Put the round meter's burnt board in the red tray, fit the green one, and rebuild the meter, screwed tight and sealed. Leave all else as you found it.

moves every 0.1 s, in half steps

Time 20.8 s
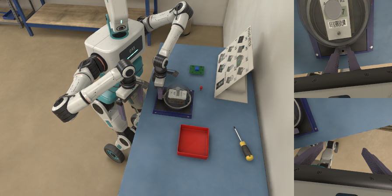C549 R473719423500600500444500417128e410679394 L510756477500600500480500402024e542653535

L500474500
L500446500
L500432500e492470526
L500428500e488470524
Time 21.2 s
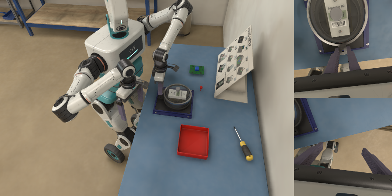C549 R473719423500600500444500417128e410679394 L510745477500600500480500402024e541649539

L502426498e492474524
L510430496e494480522
L538444488e502492518
L570460478e512506512
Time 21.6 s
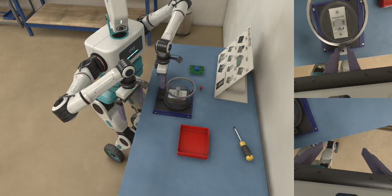C549 R473719423500600500444500417128e410679394 L515731475500600500480500402024e541645544

L592478472e518518504
L602492468e518526494
L604506466e516532486
L602518466e514534480
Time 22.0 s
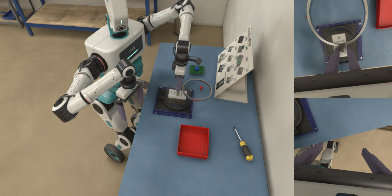C549 R473719423500600500444500417128e410679394 L538730468499600500480500402024e545651543

L600534468e514540474
L594548470e514546470
L580568474e514552470
L566580478498498498500e512552470
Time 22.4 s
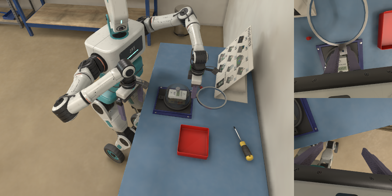C549 R473719423500600500444500417128e410679394 L557742462499600501480500402024e548662537

L546582484e510548476
L528576488e508544482
L514566492
L506554496
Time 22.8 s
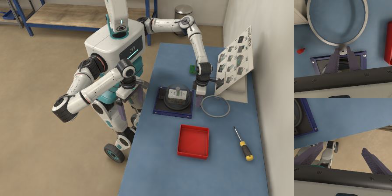C549 R473719423500600500444500417128e410679394 L562758460499600500481500402024e550672532

L502542500500500498500
L500530500
L498516498
hold
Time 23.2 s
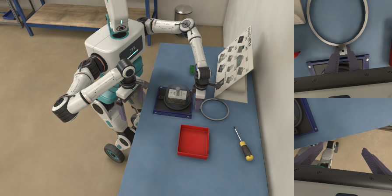C549 R473719423500600500444500417128e410679394 L563764460500600500481500402024e550675531

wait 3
L500500502500500500524
hold
L500500500
hold
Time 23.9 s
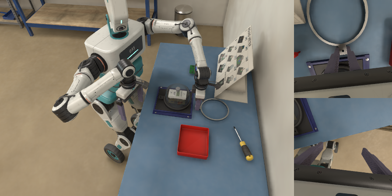C549 R473719423500600500444500417128e410679394 L562764460500600500481500402024e551675532

hold
hold
hold
hold
L500478500
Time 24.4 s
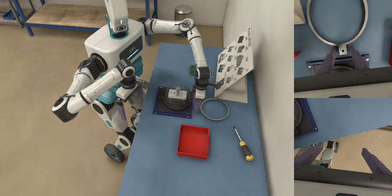C549 R473719423500600500444500417128e410679394 L562764460500600500481500402048e550675531

L496456502
L488438504
L480430510
L472424514
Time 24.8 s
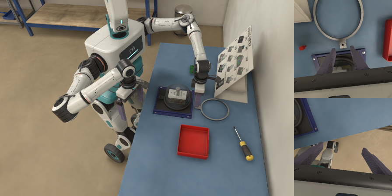C549 R473719423500600500444500417128e410679394 L560751461500600500481500402048e550669534

L460424516
L446434522e488446526
L434446528
L426462532
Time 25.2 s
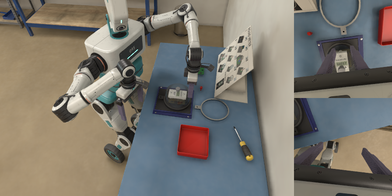C549 R473719423500600500444500417128e410679394 L549737466500600500481500402048e548657541

L424474532500502502500
L438482526
L456486520
L476494510
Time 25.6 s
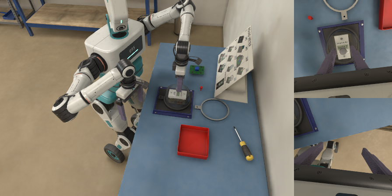C549 R473719423500600500444500417128e410679394 L535732472500600499480499402048e547652546

L492498502502500500500
hold
hold
hold
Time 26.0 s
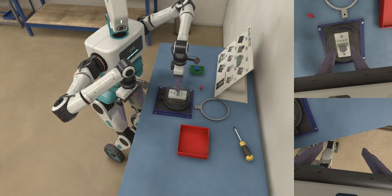C549 R473719423500600500444500417128e410679394 L534732472500600500480500402048e546651545

L500516500e500502498
L500530500e502506496
L500532500e504510496
L500526500e504510496
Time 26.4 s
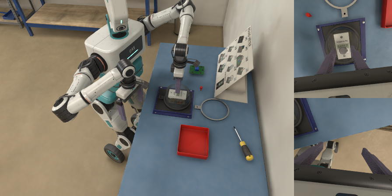C549 R473719423500600500444500417128e410679394 L534737472500600500480500402048e547652545

L500516500e502504498
L500504500
hold
L500500500500500500460
L500500500500500500460
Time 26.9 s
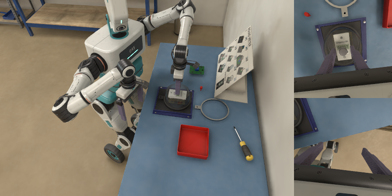C549 R473719423500600500444500417128e410679394 L534739472500600500480500402048e547653544

L500500500500500500460
hold
L500500500500500500473
hold
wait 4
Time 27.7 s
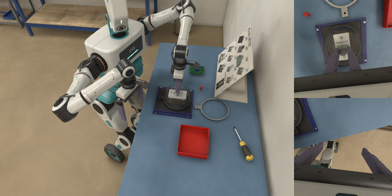C549 R473719423500600500444500417128e410679394 L534739472500600500480500402025e547653544

L500476500
L500450500
L500436500
L500434500
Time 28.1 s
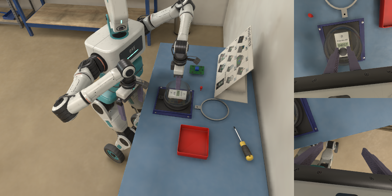C549 R473719423500600500444500417128e410679394 L534730473500600500480500402025e545650546

L500434506
L502440518e490476524
L504464550e500480550
L508490580e512490578
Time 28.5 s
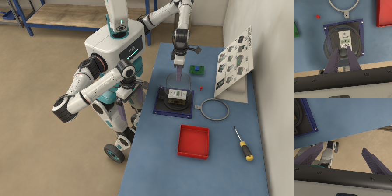C549 R473719423500600500444500417128e410679394 L534718478500600500480500402025e544646552

L510506596e518500592
L510512600e516508596
L510524596e512516594
L508536594e510524588
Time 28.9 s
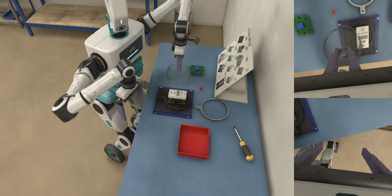C549 R473719423500600500444500417128e410679394 L537721499500600499480499402025e548647574

L510548588e510532582
L508556582e508536576
L506558572e506538566
L504554558e504536554
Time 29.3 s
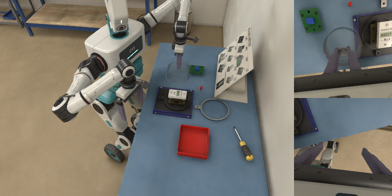C549 R473719423500600500444500417128e409679394 L539733517500600499480500402025e550655591

L502550536e504528530
L502546516e506518510
L502538506
L500528502
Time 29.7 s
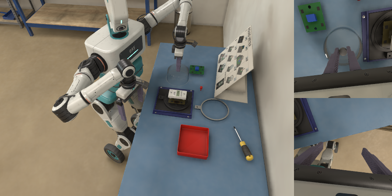C549 R473719423500600500444500417128e410679394 L539743522500600500480500402025e551660595

L498514500
hold
hold
L500500500500500502524
